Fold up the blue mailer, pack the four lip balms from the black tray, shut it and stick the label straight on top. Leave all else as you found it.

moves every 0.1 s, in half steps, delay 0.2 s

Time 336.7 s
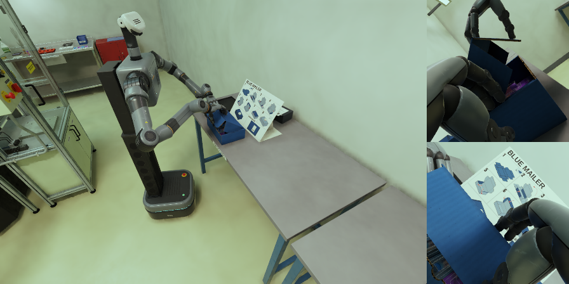C540 R496671522527594519566467568076t516502624i528596625m506593625r483592621e412638425 L488692570521584450468554578035t517479623i526427624m506427624r485427621e404634656

R508510500513494482500t501504500i500498500m500498500r500498500
R508508500512492482500i500498500
R509508502510492485500t500505500i500498500m500498500r500498500
R509506504511492487500t500506500i500496500m500497500r500498500
R509504504509490487500t500506500m500497500r500498500
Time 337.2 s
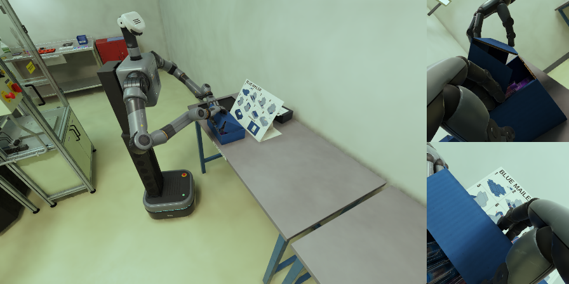C540 R498673522541586532554449567072t517504624i528593625m506591625r484590621e404642426 L488692570521584450468554578035t517479623i526427624m506427625r485427621e404634656

R509504502508490485500t500506500i500496500m500497500r500497500
R506506500505492488500t500507500i500496500m500497500
R500512500502494493500t500508500i500495500m500497500r500497500
R496516499501494496500t500509500i500494500m500497500r500497500
R495518497499494496500t500511499i499493500m500497499
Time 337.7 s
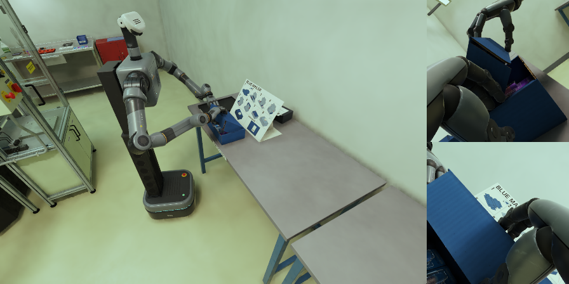C540 R499674523547578542542439567066t517507624i528591625m506587625r484586621e403643426 L488692570521584450468554578035t517479623i526427624m506427624r485427621e404634656

R495516497496494499500t500511499i499492500m500496499r500497500
R495514497494494500500t500510499i499491500m500496500r500497500
R496514499492496500500t499503500i499493500r500495500
R495516497492496502500t499501500
R495514497492496502500
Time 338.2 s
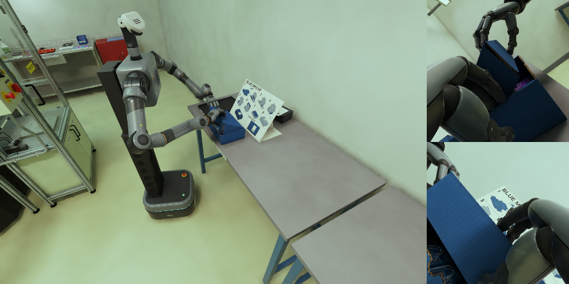C540 R497677522547578542537439570054t518515624i527588625m506582624r484582621e403641424 L488692570521584450468554578035t517479623i526427624m506427625r485427621e404634656

R498512499490498503500
R498510499489498505500 Lm500505499
R498510499489498505500
hold
R500508500
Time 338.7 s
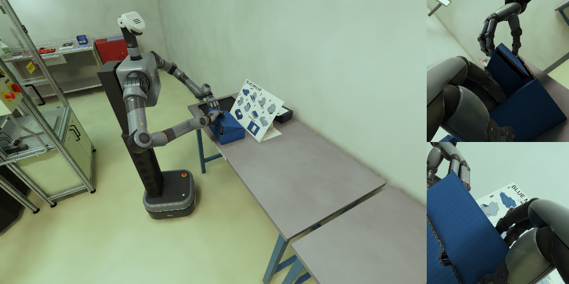C540 R496680521544582537538446575054t518513624i527587625m506581624r485578621e406638423 L488692571521584450469555578035t517479623i526427624m506427625r485427621e403634656

Lm500506498
R500508500496498501500
Rt497503500
hold
hold
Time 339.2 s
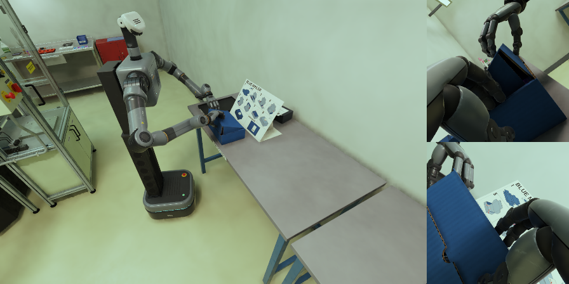C540 R496680521543583535538448577055t518513624i527588625m506581624r485578621e407636422 L488692571521584449469555577035t517479623i526427624m506427625r485427621e403634656

R500510500497498503500 Lm500507497
R498512501495498504500
R498514501492496502500
R498518501490498503500
R494520500494504508500t499505499i500492500m500498500 Lm500506498
R494510500497512511500t500504499i500495500r500498500 L500504500m500497501
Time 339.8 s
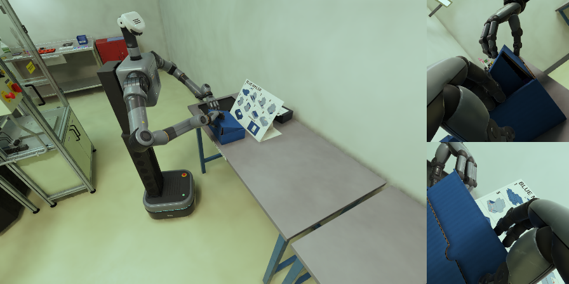C540 R495682521541585532538451579053t516514624i527586625m506581624r485578621e408635422 L488693571521584449468555577033t517479623i526427625m506431623r485427621e403635656

R491512498498518513500t500501500i500499500m500499500r500499500 Li500502500m500495502
R489512497498520513500t500498501i500501500 Lm500495502
R488512495498520515500t500497501i500502500m500501500r500501500 Lm500496501
R491514496498520515500t500499500i500499500r500499500 Li500503500m500496501
R492516500499518519500t500499500i500501500r500501500 Li500504500m500495501
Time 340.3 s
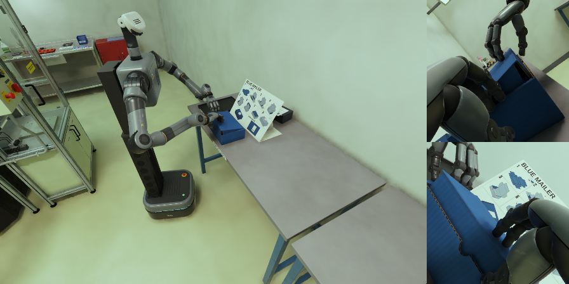C540 R492686521535590525554458573051t516516624i527585625m506580625r485577621e404641424 L488693571520584450468554578034t517479623i526425625m506431624r485427621e403634656

R492518502501518525500t500496500i500503500m500502500r500504500 Lm500495502
R496522501501512518500t500495500i500504500m500504500r500505500 Li500505500m500495502
R498524501500504508500i500502500
R500516500i500499500m500503500r500502500 Lm500494502
R500508500i500497500m500502500 Li499506499
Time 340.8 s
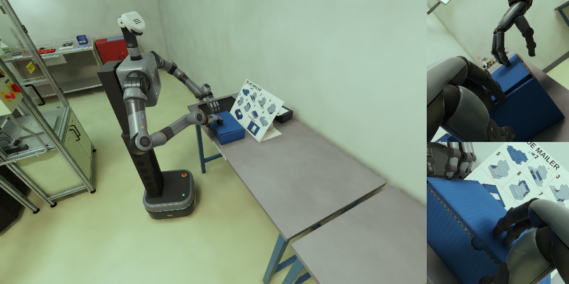C540 R490690521523595521570469564058t516511624i527588625m506584624r484581621e402646428 L488693571520584450468554578035t517479623i526426625m506429624r485427621e403634656

Ri500498500
R502502499 Lm500493502
R502500499 L501502498i499506498
R502488499 L500486500i499507498
R502470499m500500501 L499464504m500492502
R502454499t501498500r500504500 L493446521i500499501m500499500
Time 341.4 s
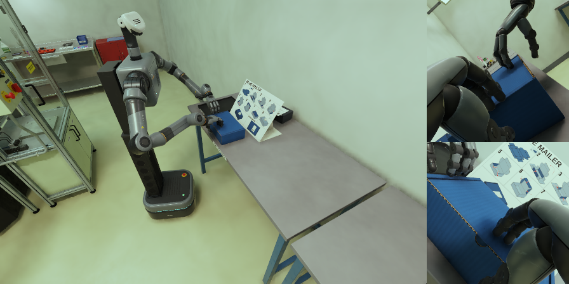C540 R490692521523595521570469564060t516510624i527586625m506586624r484582621e402647429 L488692571520584450468554578034t517479623i526427625m506429624r485427621e403634656

R501442502m500499500 L483440542i500496501m500504499
R505428509499502502500t501498500e535470486 L473440560500498500500i500496501m500505499
R511418518495504505500t500498500m500501500r500502500 L468440569500496500500
R525422537493510512500m500501500 L467444576498492499500
R537432556489514520500t500498500i500501500m500502500 L466448578496486499500i500499500
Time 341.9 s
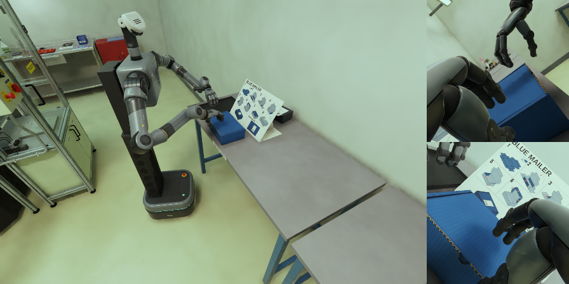C540 R490678521522595520571470564061t517509624i527586625m506586625r484586621e407641425 L485679579521585451467553578035t517479623i526429625m506426625r485427621e398622662

R541436565486516525500m500501500 L464450579496484499500e426432511
R541436565486518525500t500498500m500501500r500501500 L464450579498486499500e433420505
R535444557487516520500i500501500 L469456567498488499500
R528452546490512515500 L475464553498490499500
R528458540492510515500i500501500m500501500r500501500 L476466548498490499500
